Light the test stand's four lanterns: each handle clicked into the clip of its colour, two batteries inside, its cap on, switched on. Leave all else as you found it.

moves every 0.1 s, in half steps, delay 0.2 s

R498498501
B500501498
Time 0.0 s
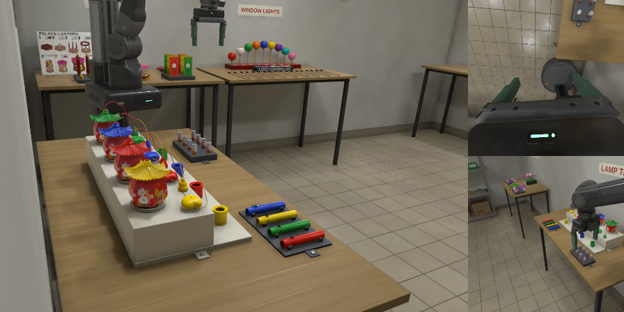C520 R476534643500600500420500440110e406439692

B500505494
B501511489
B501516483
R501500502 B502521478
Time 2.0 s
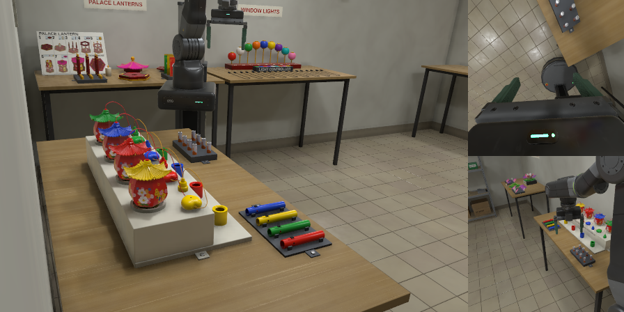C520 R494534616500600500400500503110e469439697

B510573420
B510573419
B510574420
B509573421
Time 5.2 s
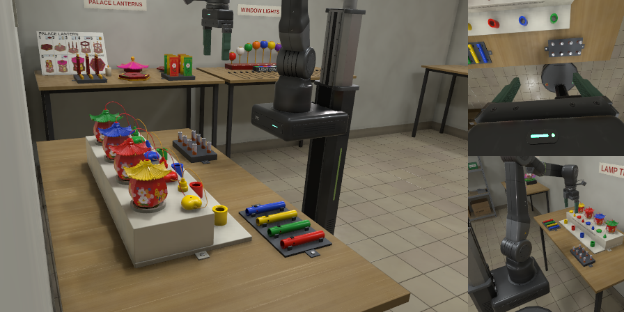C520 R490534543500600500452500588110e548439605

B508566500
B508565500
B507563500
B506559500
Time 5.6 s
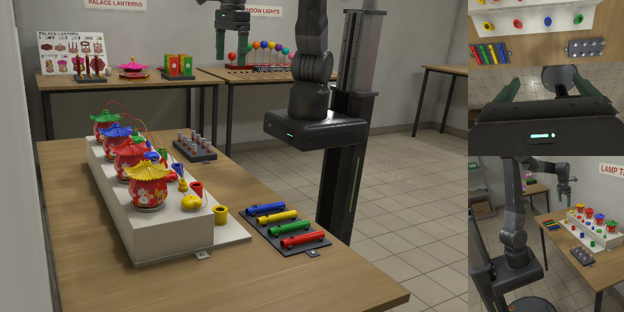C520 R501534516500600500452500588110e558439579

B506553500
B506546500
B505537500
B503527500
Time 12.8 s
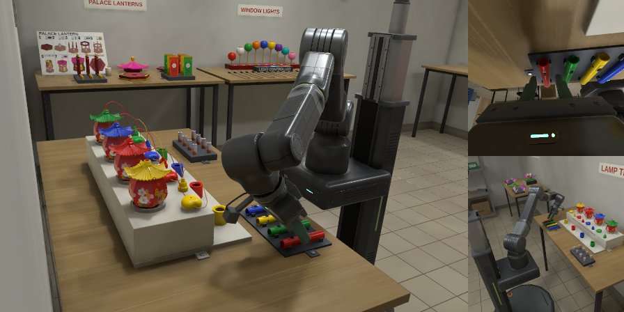C520 R539611432552581527454500589038e552521488

R500500503
hold
hold
hold
hold
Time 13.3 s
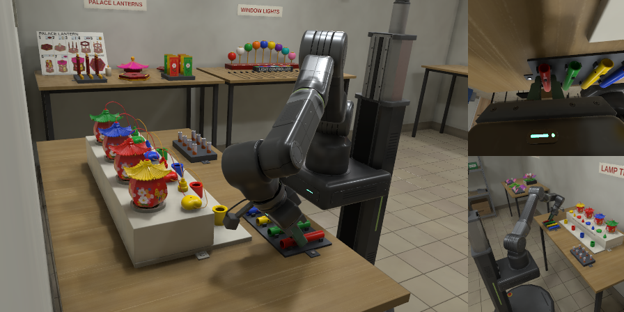C520 R539613432552581527454500589018e552522488

R501490502
R500478503
R493464508496502505500
R482456516495504514500
R468456530491504527500
R452462539486506538500
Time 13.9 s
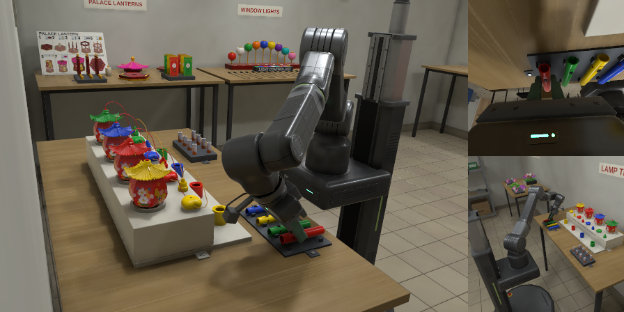C520 R538608433550583525455500589018e553516491

R443466547486506544500
R438470550485506547500
R436474552484508548500
R433478551482508549500
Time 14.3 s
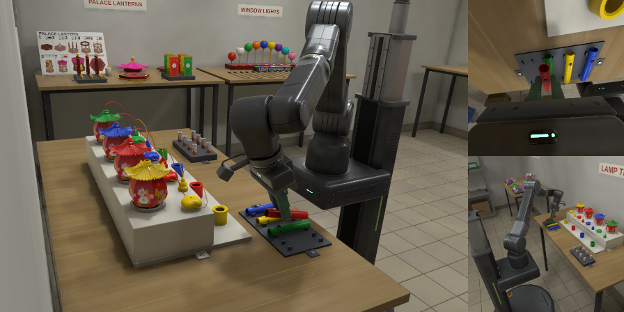C520 R529601441530594517459496591018e556504501

R432480552483508551500
R431478555483508551500
R431478555485508549500
R431476555485508549500
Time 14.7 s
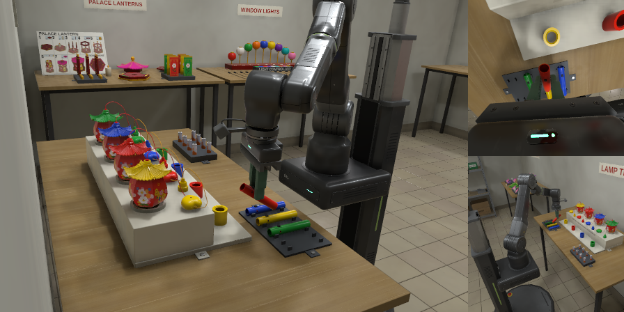C520 R512595453490599503468494594018e563488519

R433476554483508551500
R434474556483508551500
R434474556484508548500
R436474552483508546500
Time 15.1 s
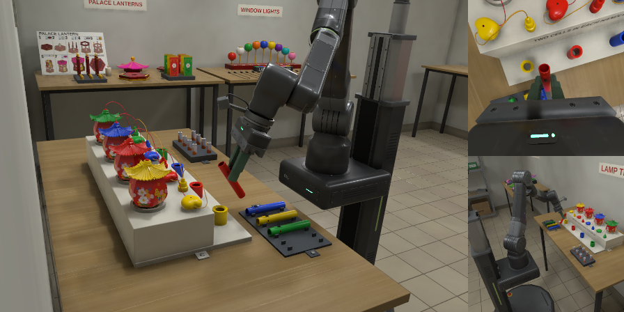C520 R498590465455589494476494597018e565482530

R441476551484508545500
R447482546486506541500
R464494532489504529500
R481506517493502518500
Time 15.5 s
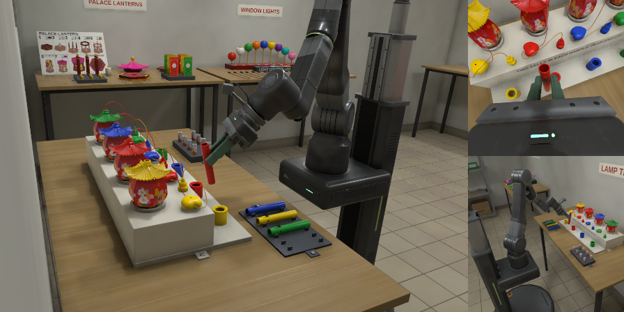C520 R485585476428568489483498599018e561481536

R490508507497500510500
R497508502
hold
R501502502
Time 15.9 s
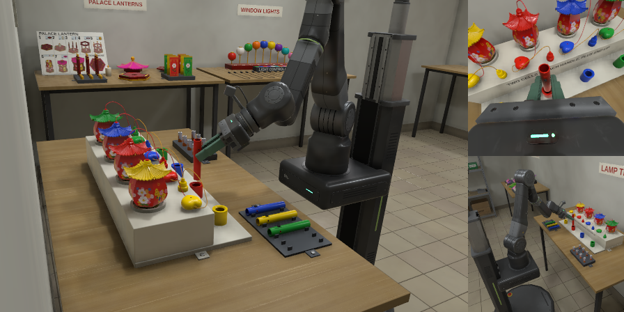C520 R480587480420559488484500599018e558482535

hold
hold
R500504503
R501512502
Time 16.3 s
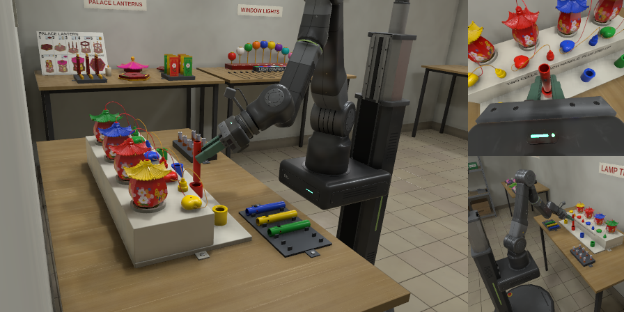C520 R481587480420559488484500599018e558482535

R501518502
R501520502499500498500
R501526502
R501532502
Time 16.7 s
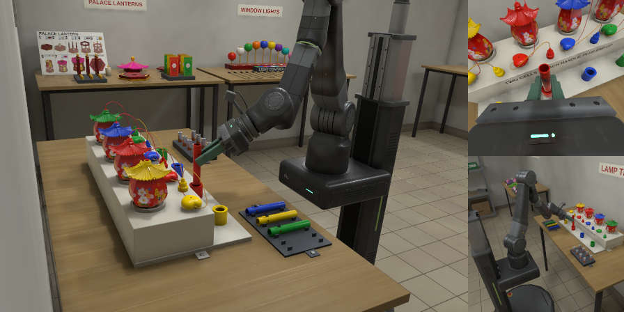C520 R480590480420559487484500599018e556483533

R500528500500500500500
R501524502
R501520502
R501520502
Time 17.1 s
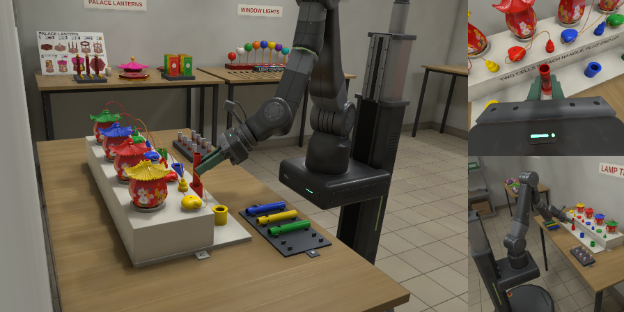C520 R480596480420559487485500599018e552486529

R501522502
R500526503
R500526503
hold
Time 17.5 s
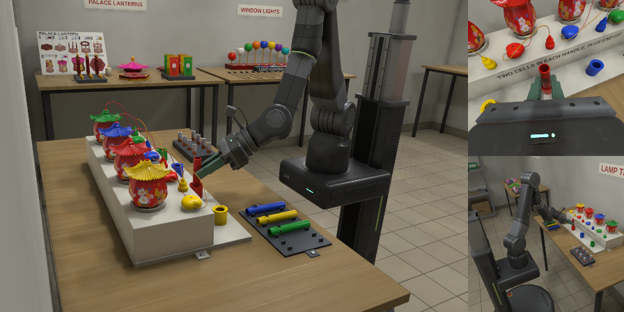C520 R480598480419557487485501599018e551487528

hold
R500520503502500493520
R500514503
R500510503
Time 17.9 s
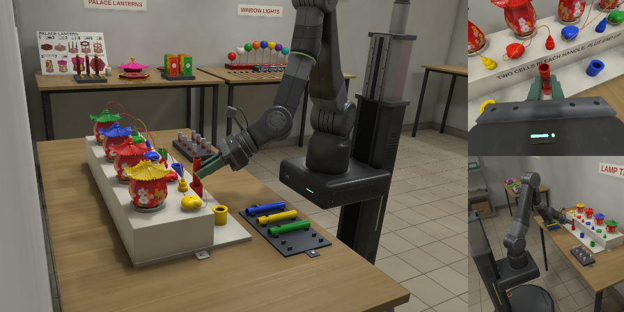C520 R480598480418556487485501599018e550488528

R498496501
R501488502500500497500
R501488502
R501492502
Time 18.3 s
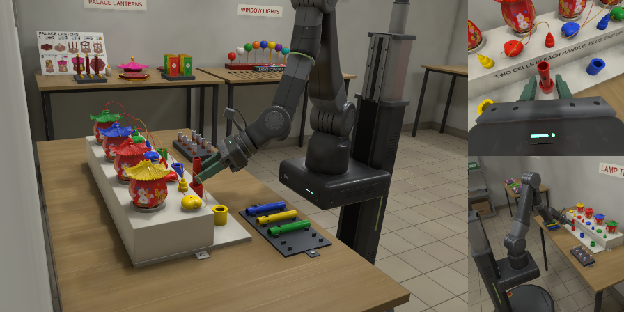C520 R480599480420559487485500599038e551487528

hold
R501498502
hold
R502498503
R510492503
R520486503500500497500
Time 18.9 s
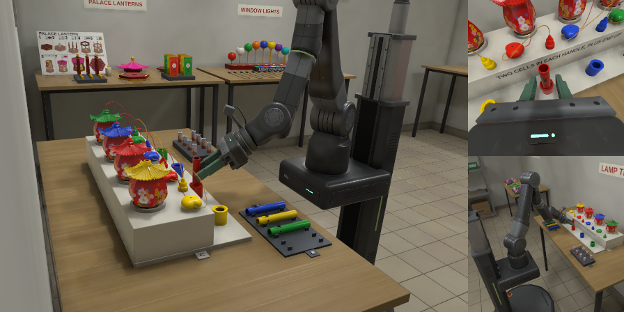C520 R480598480420559487485500599038e552487529

R534486502504498489500
R542488498509496478500
R541496494511496469500
R534504489512496463500
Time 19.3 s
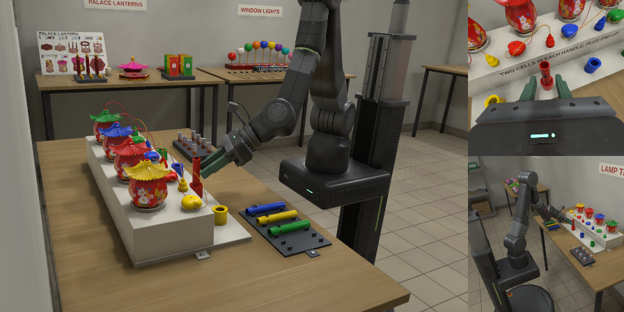C520 R486596480424564488484499599038e558483532

R533508487512494460500
R534508489514494459500
R537510489516494458500
R540512487517492454500
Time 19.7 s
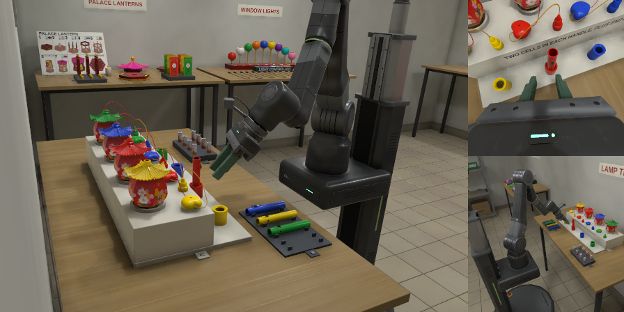C520 R493596477445583491479496598038e563482532

R546510485517492449500
R549508485517492447500
R547506486517492447500
R546504487517492447500
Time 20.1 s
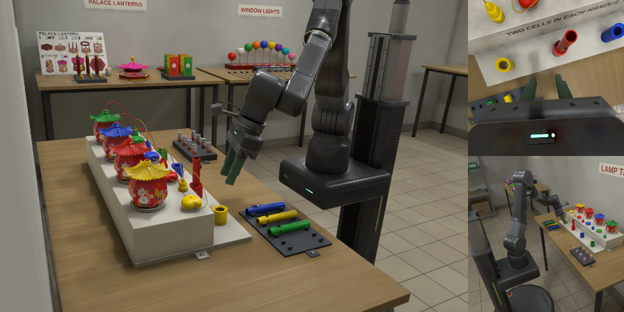C520 R500598474472596498472494596038e562483529

R546504487519492445500
R546502487520490447500
R544500489518490448500
R541500491517492449500
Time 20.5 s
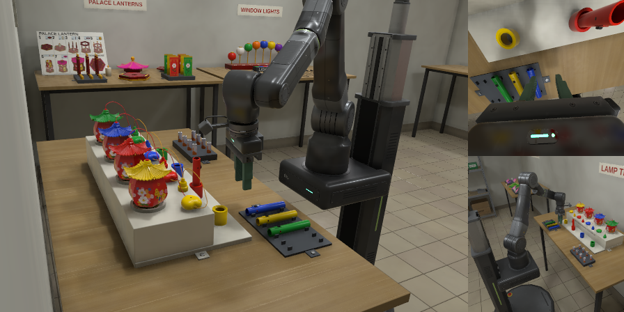C520 R512599469516598512462495593038e553491519

R537502492517494454500
R528510494513496467500
R516516498507498480500
R508516501
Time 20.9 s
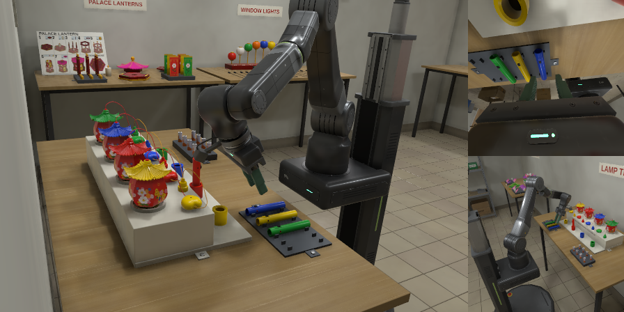C520 R520600467545586523456499590038e547499511

R502514503502500496500
R501508502
hold
R500498503498500501500
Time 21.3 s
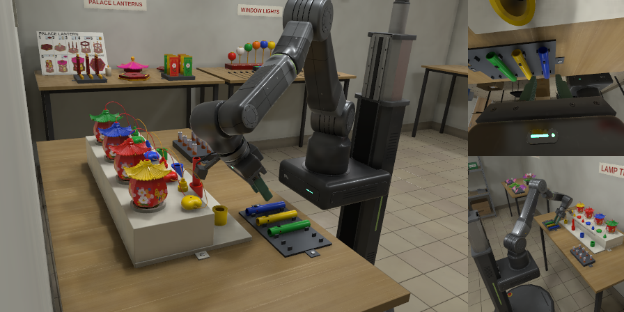C520 R522603466553581527455500589038e544504507

hold
R500500503
R501514502
R501530502
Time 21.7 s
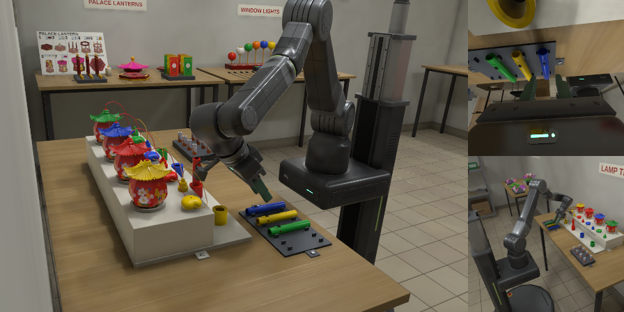C520 R522603466553581527455500589038e544504507

R501538502
R500536503500500500462
R500524503
hold
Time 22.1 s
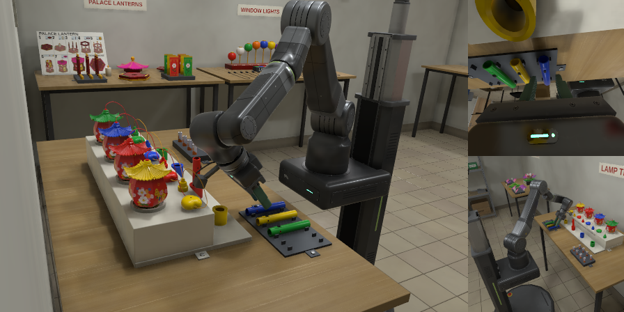C520 R522609466553581527455500589038e543507505

R501502502
hold
hold
hold
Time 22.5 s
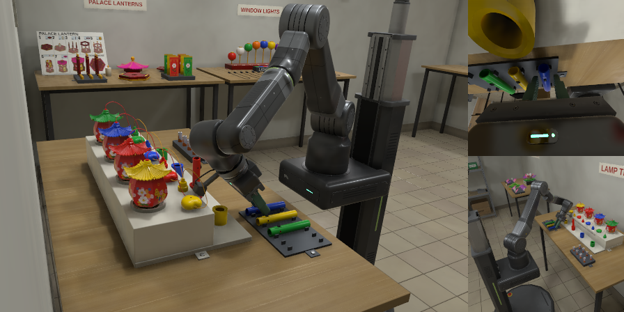C520 R522613466552581527455500589019e542508504

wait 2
R500488503
R500478503
R492466509498502507500
R482460516497504515500
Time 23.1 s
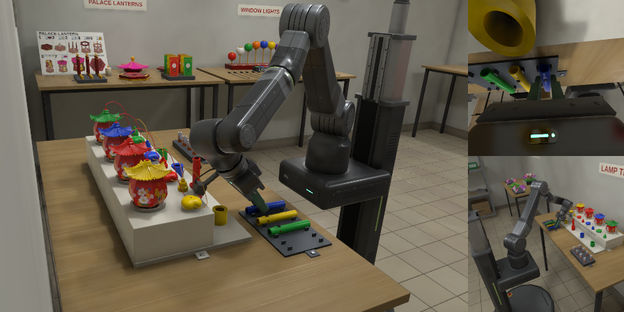C520 R522610466552581526455500589018e543507505

R465462530494506528500
R450472541492510539500
R441476548490512546500
R438478548491512550500
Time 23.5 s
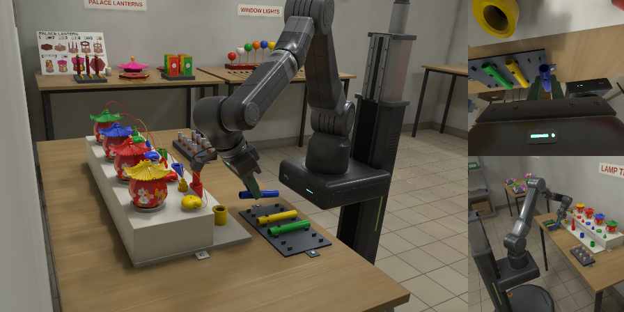C520 R514603471537591521460495592018e547497514

R437478549489514551500
R435478550489514551500
R433476551489514551500
R435476550489514551500
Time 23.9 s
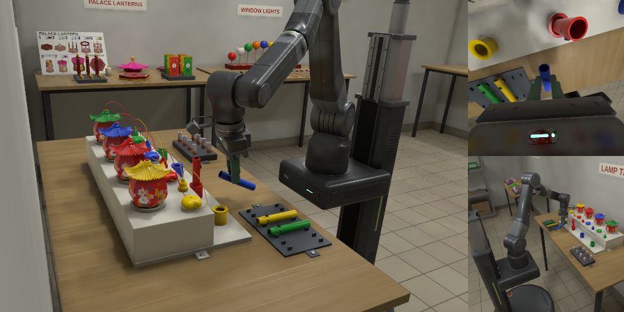C520 R502599480507599512471490595018e552489524

R435474550491514550500
R436472552491514550500
R436472552489514551500
R436472552489512551500
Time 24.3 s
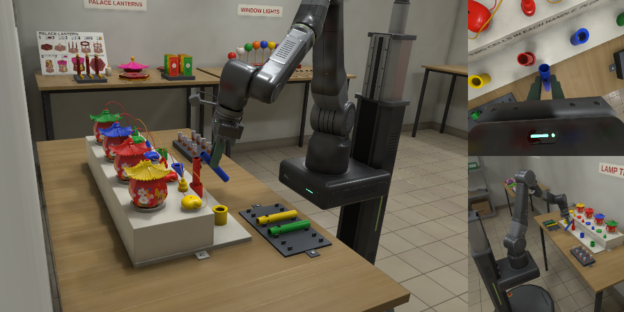C520 R488594491472596507485489598018e558482535

R438470550491512550500
R439470549489514549500
R444474548490512546500
R450478543490510543500
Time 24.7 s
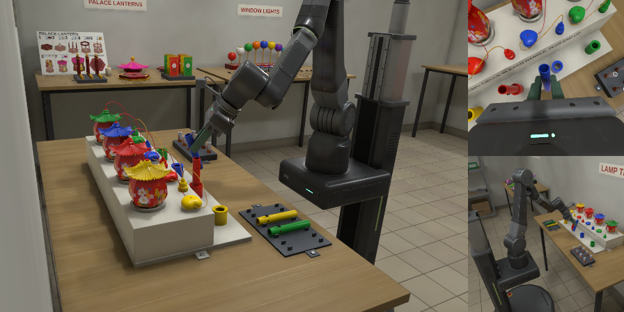C520 R475588502439579505499493600018e560479542

R463490531493508533500
R479504519495504519500
R490510507
R498510501500500503500
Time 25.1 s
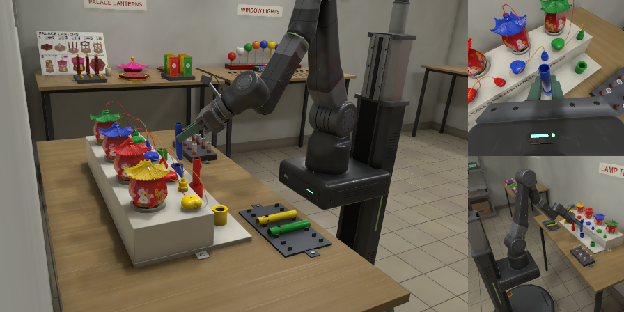C520 R465586511420560506507500600018e553480546

hold
hold
R501498502
hold
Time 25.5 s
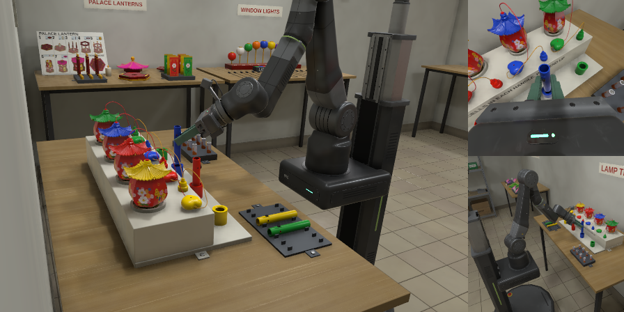C520 R465587511419559506507500600018e551481545

hold
R501504502
R501510502
R501516502499500498500
R502520499
R503526500
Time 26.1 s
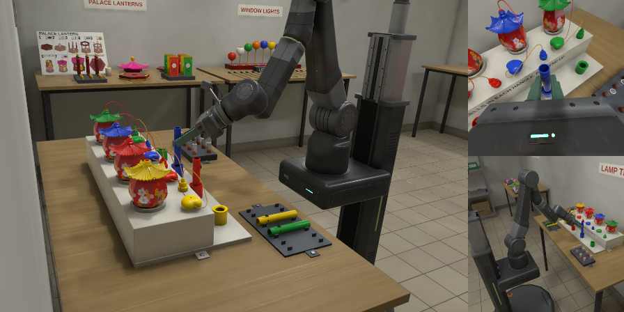C520 R465589511420559506507500600018e550481545

R501532502
R501530502
R501526502
R501520502
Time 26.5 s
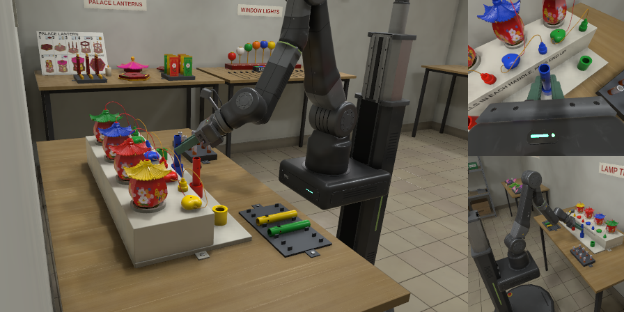C520 R465595511420560506507500600018e545484542

R501518502
R501520502
R501526502
R500526503
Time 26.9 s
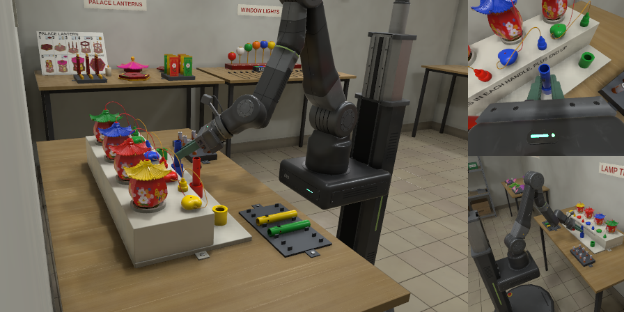C520 R465598511419558506507501600018e543485541

hold
hold
R501520502500500493520
R501514502
R501510502
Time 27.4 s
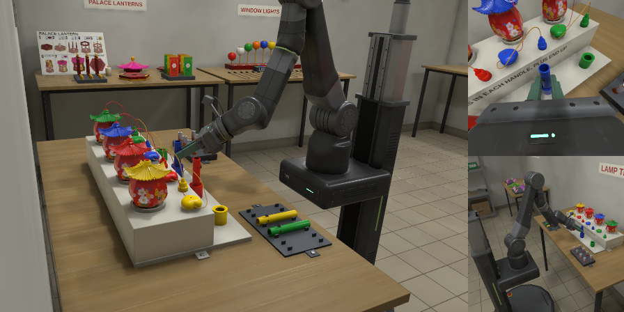C520 R465598511418557505507501600018e542486540

R497494502
R501486502
R503488500
R503492500
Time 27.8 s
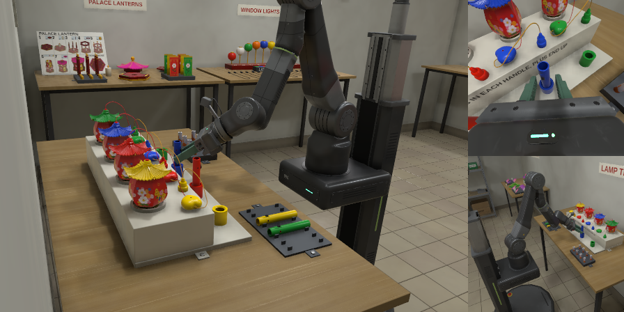C520 R464599511420559506507501600038e543485541

hold
hold
hold
hold
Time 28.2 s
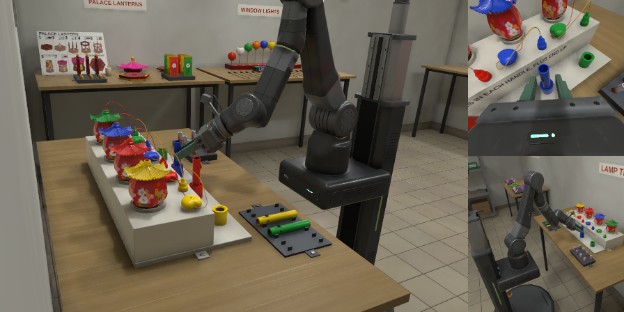C520 R465597511420559505507501600038e544485541

hold
R502500499
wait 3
R508494501
R519488498502500499500
R536484488503498490500
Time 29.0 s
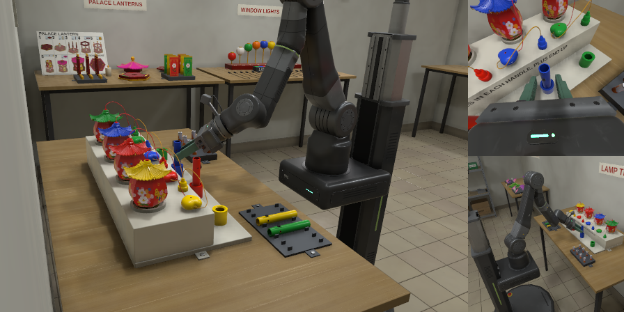C520 R465597511420559505507501600038e544485541

R549486475504496482500
R553494464506492472500
R553502454508490464500
R554508449510490460500
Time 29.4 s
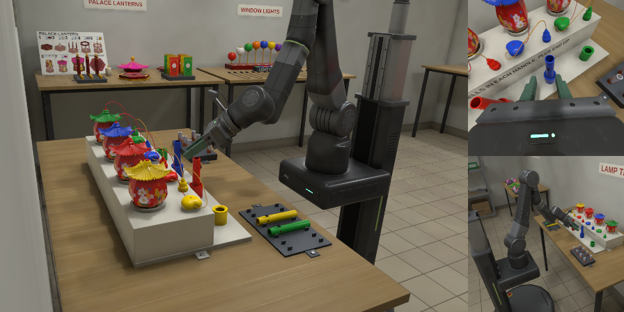C520 R474595506428569505504497600038e553481541

R555510447510488457500
R560512446510488454500
R564510446511488451500
R567510443511486451500
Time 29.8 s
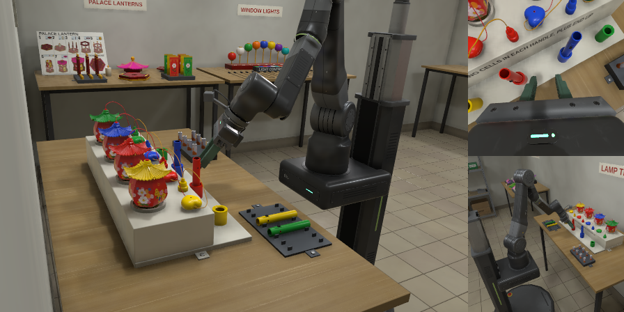C520 R486597494452588505493491599038e560481536

R568510440509486450500
R568508440511488449500
R567506443511488449500
R566504444511486449500
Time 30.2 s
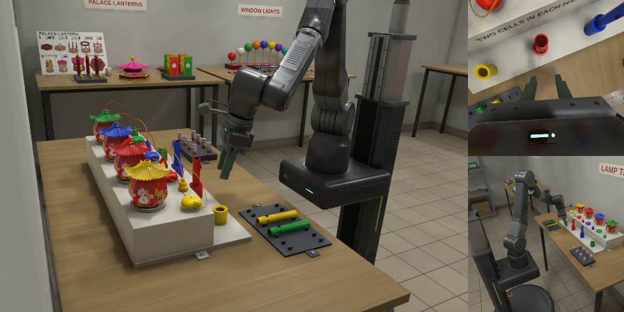C520 R500599480486599508479489597038e558485528

R564502446511486449500
R564502446512486450500
R564502446512488450500
R561502448511488451500
